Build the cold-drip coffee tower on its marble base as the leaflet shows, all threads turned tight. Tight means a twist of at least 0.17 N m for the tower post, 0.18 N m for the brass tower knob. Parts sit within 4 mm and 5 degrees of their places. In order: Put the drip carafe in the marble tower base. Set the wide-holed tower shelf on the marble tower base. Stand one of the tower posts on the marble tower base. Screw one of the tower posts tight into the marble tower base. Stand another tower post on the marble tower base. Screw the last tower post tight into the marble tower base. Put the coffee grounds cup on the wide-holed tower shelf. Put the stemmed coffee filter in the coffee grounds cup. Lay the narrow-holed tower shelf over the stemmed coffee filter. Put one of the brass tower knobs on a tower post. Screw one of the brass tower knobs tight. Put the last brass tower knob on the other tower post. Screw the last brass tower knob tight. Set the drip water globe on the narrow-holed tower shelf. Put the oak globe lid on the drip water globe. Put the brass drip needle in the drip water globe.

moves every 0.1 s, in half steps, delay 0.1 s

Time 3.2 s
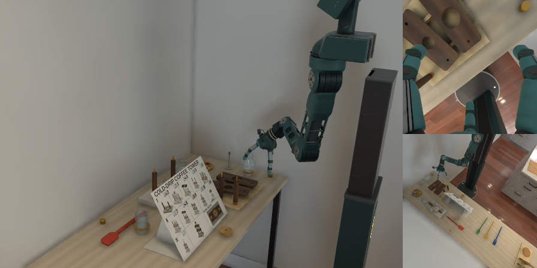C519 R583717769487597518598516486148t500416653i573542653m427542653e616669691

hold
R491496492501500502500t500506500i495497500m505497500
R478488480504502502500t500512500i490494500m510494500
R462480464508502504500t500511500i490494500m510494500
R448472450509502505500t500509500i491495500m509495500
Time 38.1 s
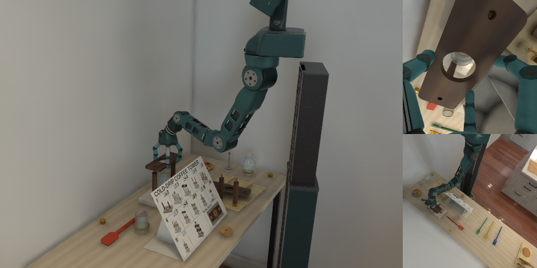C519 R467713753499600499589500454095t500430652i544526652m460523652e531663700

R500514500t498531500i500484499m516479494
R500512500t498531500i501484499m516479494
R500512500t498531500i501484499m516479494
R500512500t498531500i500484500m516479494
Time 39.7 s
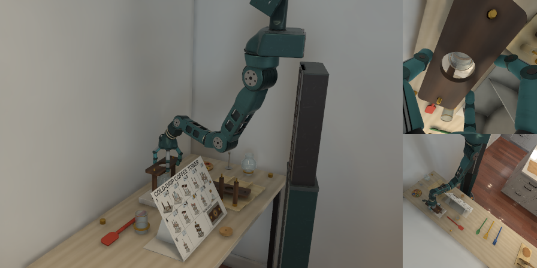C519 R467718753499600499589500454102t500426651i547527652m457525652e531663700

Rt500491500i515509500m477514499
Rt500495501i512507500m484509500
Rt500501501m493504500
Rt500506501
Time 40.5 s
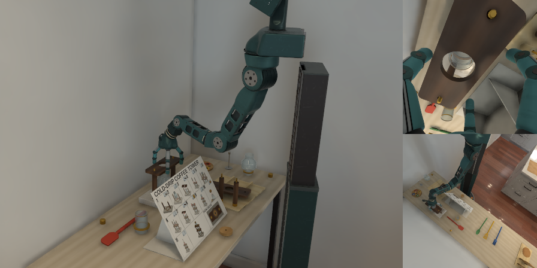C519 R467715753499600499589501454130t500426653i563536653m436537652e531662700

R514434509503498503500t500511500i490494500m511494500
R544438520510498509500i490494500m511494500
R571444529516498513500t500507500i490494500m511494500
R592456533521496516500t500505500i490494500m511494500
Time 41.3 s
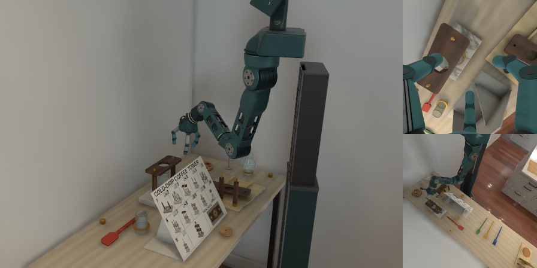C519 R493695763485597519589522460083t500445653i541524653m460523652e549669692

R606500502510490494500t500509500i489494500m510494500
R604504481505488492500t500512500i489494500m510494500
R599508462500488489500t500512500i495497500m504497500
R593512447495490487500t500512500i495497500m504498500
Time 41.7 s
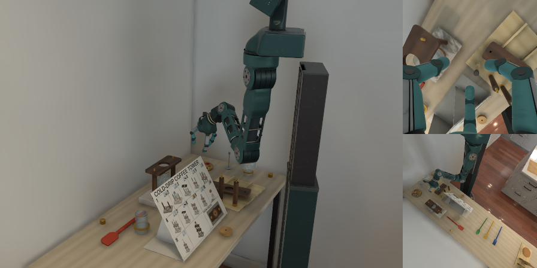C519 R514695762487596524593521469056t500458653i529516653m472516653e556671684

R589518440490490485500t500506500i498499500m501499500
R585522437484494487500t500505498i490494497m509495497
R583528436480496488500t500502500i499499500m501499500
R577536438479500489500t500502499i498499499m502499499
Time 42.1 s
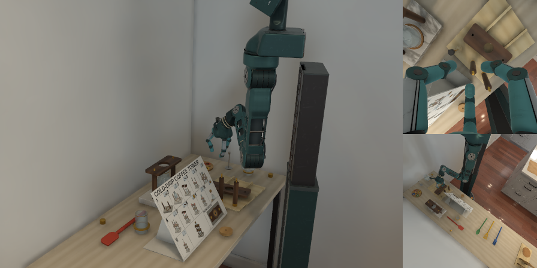C519 R533699750493598517596511473040t500467652i522513652m477513651e559672675

R572540442479502489500t500510498i490494496m510494496
R561544451480502493500t500503501i503501501m498501501
R546544463485502495500t500504499i497498499m504498499
R527540477490502497500t500497502i507504503m493504503
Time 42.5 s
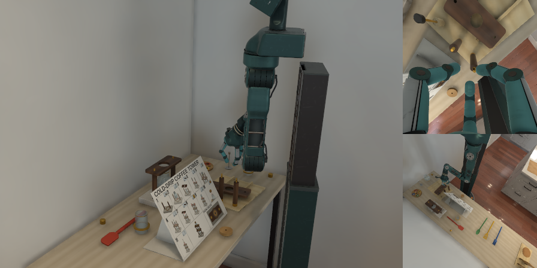C519 R547707738499600503596502472032t500473652i520511651m480512651e558672669

R513534489495502498500t500498501
R505522496i505503501
hold
hold
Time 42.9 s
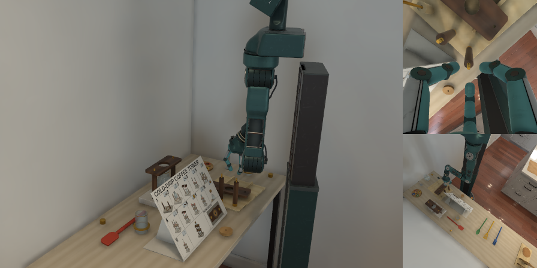C519 R550713736500600500596500471041t500471653i525514652m475514653e558672667

hold
R499520492
R499544485
R499564485
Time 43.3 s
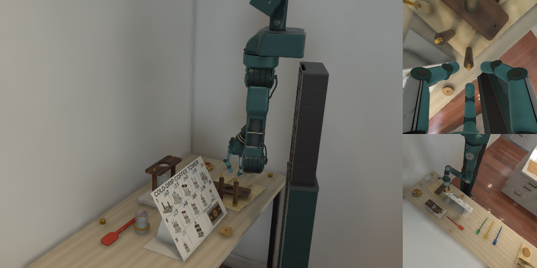C519 R550717734500600500596500471042t500471653i525515652m475515653e558671665

R499570492t500503500i498499500m502499500
R501566497t500503499i497499499m503498499
R500554500t500506498i493496498m508495497
R500540500t500501500i500500501m501499500
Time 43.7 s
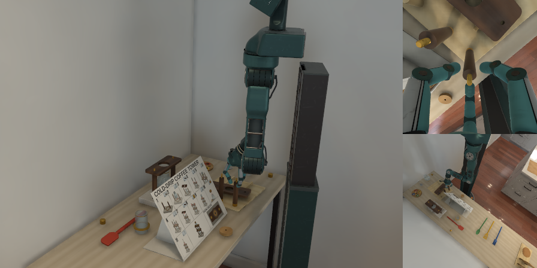C519 R550730733500600500596500471035t500474652i522513651m478513652e557671663

R500530500t500504499i496498499m504498499
R500516500t500498501i502501501m497502501
hold
R500500500
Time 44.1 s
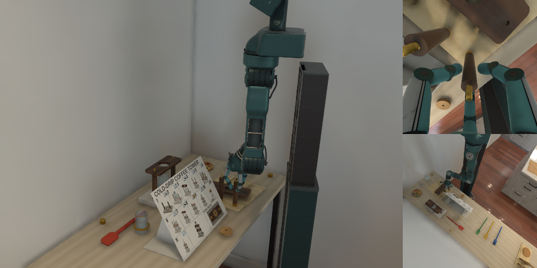C519 R550735733500600500596500471034t500475652i522513652m478512652e557671663

Rt500502501i499499501m501499501
Rt500505500i496498500m503498500
Rt500505500m504498500
Rt500506500i495497500m504498500
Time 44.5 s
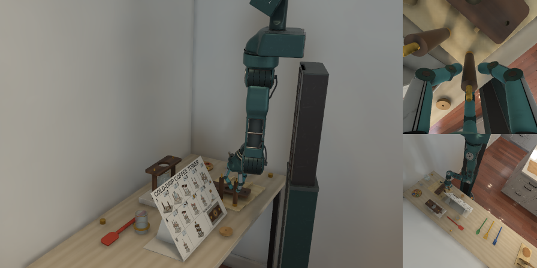C519 R550735733500600500596500471029t500478652i520511652m480512652e557671663

Rt500505500i496498500m504498500
Rt500505500i496498500m504498500
Rt500506500i495497500m504498500
Rt500502499i497498499m502499499
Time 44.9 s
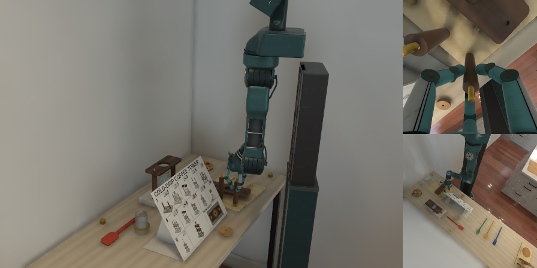C519 R550734733500600500596500471021t500483654i517510653m483510653e557671663

Rt500506497i492495496m508496496
Rt500510494i487493492m513493493
Rt500511494i486492492m514492492
hold
Ri487493493
Rm513493493
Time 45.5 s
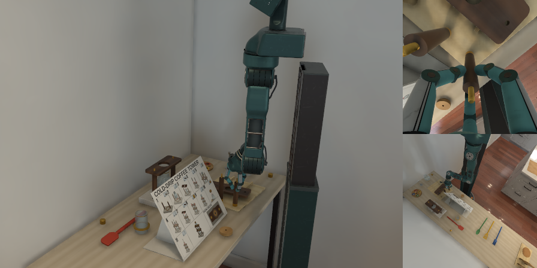C519 R550735733500600500596500471019t500484652i515509652m484509652e557671663

hold
R500496500
R500478500
R498458501
R498438507504498500500
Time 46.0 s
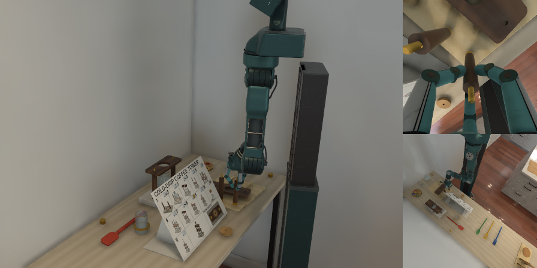C519 R550730734500600500596500471019t500484652i515509652m484509652e557671663

R499426515509496501500
R496416534518492502500
R490412553527488503500
R480414565529484502500
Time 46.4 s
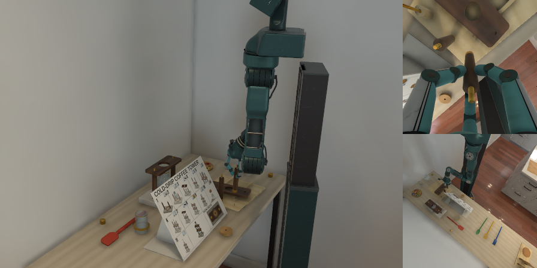C519 R549714740499599512597504476019t500484652i515509652m484509652e558671665

R467420570526478501500
R453426572522474500500
R441432570515474501500
R431440565508474499500
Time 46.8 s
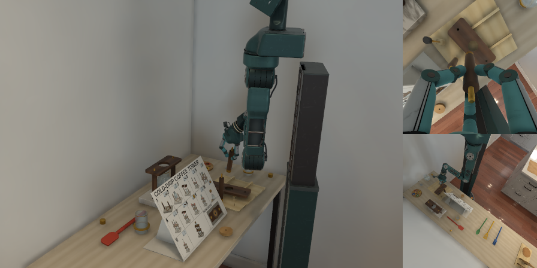C519 R539698755495596527600507494019t500484652i515509652m484509652e559672679

R423446562504474499500
R418450561502478499500
R416452560500482500500
R413454559498484501500
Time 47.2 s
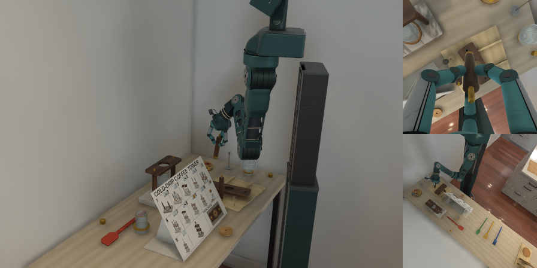C519 R523688768492596528599506510019t500484652i515509652m484509652e554668698

R412456555496486501500
R409456552496490501500
R407456548496490500500
R404456539494484496500
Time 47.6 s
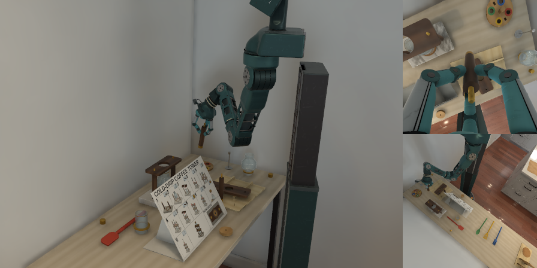C519 R504679779490597524598506518019t500484652i515509652m484509652e545659715

R401458527491480493500
R407462508488474490500
R417468491484470487500
R431478477484468487500
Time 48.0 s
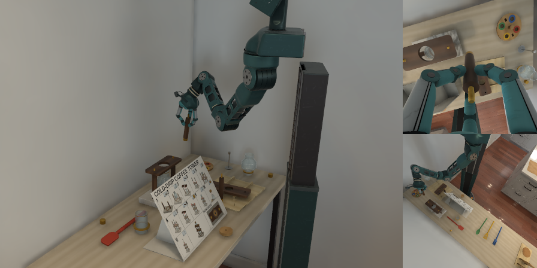C519 R485671781494599513594501535019t500484652i515509652m484509652e531646728

R444488472484470487500
R457500472488474490500
R467510476490478491500
R480522482493486494500
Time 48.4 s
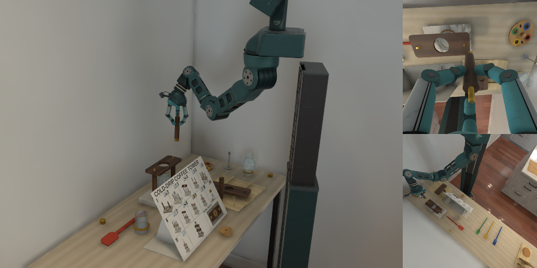C519 R475671776501600503585497552019t500484652i515509652m484509652e522637731

R489524489495492498500
R497516497
R500506500
R500500500500500500500
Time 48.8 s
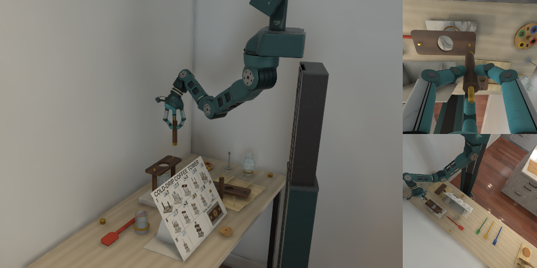C519 R474675774502600501583498556019t500484652i515509652m484509652e521637731

hold
hold
hold
R497522503
R493542505
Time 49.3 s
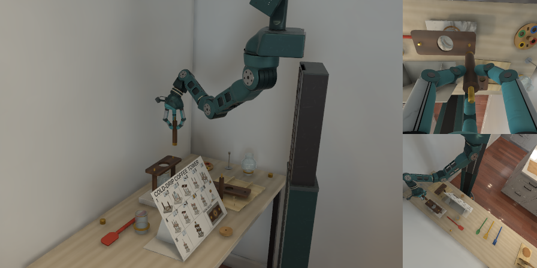C519 R474675774502600501583498556019t500484652i515509652m484509652e521637731

R491554505
R491550505
R494544502
R497532499
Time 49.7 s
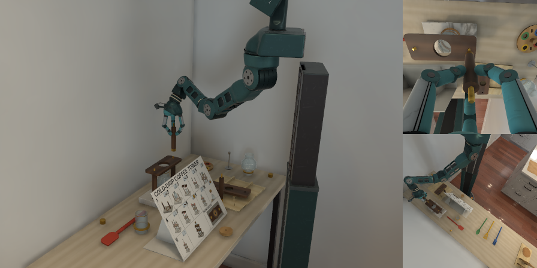C519 R472686775503600501583497556019t500484652i515509652m484509652e521638730

R499518498
hold
hold
hold
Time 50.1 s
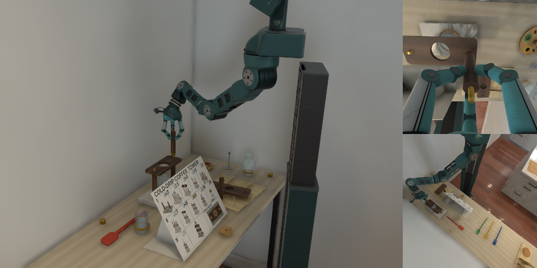C519 R472689775502600501583497556019t500484652i515509652m484509652e521638730

R500506500
R502512499
R502516499
R500514500
R500508500
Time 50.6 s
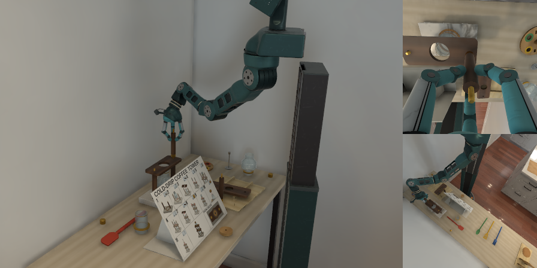C519 R472691775502600501583498555019t500484652i515509652m484509652e521638729

hold
hold
R503500501499514503500t500517492i478488486m522487487
R503500503500530504500t500526484i467482474m532481475
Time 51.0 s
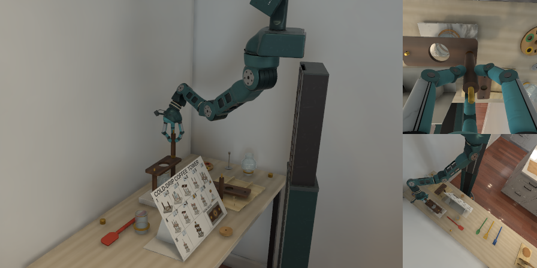C519 R472692775502600501583498555019t500484652i515509652m484509652e522639729

R503500503500558504500t500528483i466481472m534480473
R503500503501582502500i466481472
R503500501500596500500i466481472
R503500501500598500500
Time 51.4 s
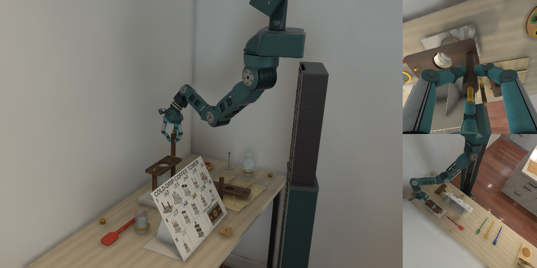C519 R472692775500600500599500513017t500484652i514508651m484509651e526648722

R503500501500600500500
R502500499502592499500t500521488i473485481m527484481
R502500499502558499500t500508497i490495495m510494495
Rt500499500i501500500m500500501
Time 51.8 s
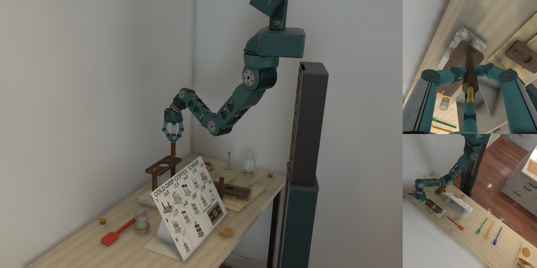C519 R472692775500600500586500450017t500484652i515508651m484509651e526653716

Rt500499500m499500500
R502500499500492500500t500499500i501501500m499501500
R502500499500454500500t500499499i501501499m499501499
R502500499500414500500t500494500i505503500m495503500
